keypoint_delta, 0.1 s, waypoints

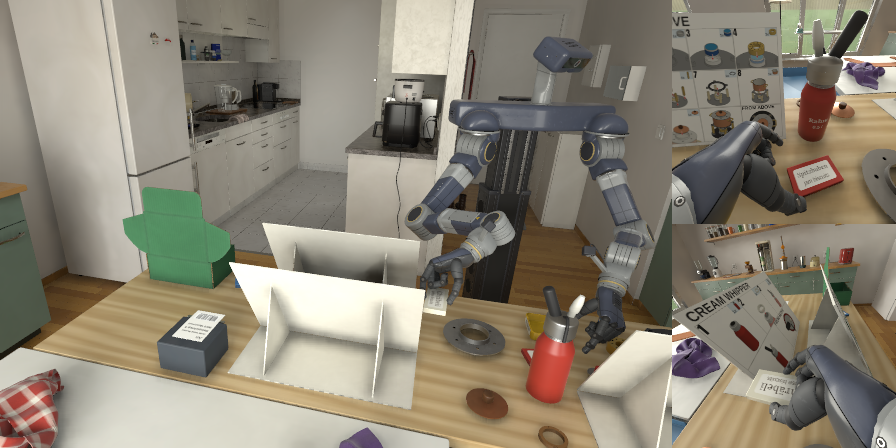R 264 532 896, -22 73 -64, -95 0 32, 27, tips 15 21 124, 15 82 125, 6 45 63, -10 43 56, -22 42 51. L 600 610 862, -57 82 1, 3 0 100, 56, tips 15 2 125, 15 -94 125, 6 -44 74, -10 -40 66, -21 -39 60. Base. Camera 687, 1 36 93, 100 -3 0

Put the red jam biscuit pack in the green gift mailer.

R499499500486500506515501496t501518496i502483498m500500500r500500500l500500500 L486512501500500495501500507t500496500i501505500m500499499r500499499l500500500 B500501500
